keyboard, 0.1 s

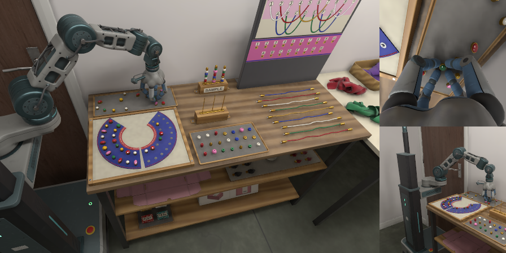R -121 762 876, 0 100 0, 7 0 100, 22, tips 0 -21 158, 21 0 157, 0 20 157, -21 0 158. Base. Camera 787, 5 74 67, 100 -7 0

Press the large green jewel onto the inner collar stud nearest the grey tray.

> f1
